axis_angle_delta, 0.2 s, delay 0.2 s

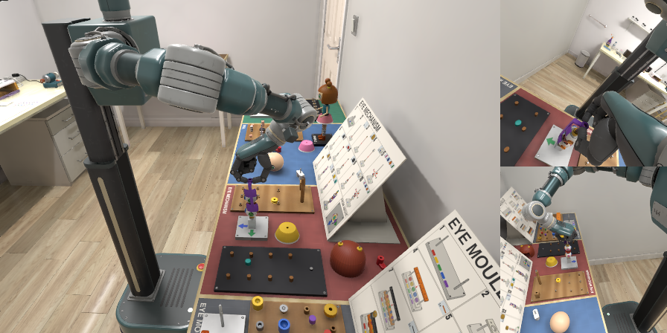R 403 -201 153, -9 -14 -99, -100 0 9, 3, tips 17 33 106, 18 58 108, 7 45 63, -10 43 56, -22 42 51. Base. Camera 473 -872 615, -8 85 -52, 100 8 -4

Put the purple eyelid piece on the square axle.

position: 0.1 0.0 -0.5; rotation: -0.86 -0.50 -0.08 0.1; gripper: 0.0; thumb: 0.0 0.4 -0.2; index: 0.1 -0.7 -0.4; middle: 0.0 0.0 0.0; ring: 0.0 0.0 0.0; little: 0.0 0.0 0.0
base: 0.0 0.0 0.0
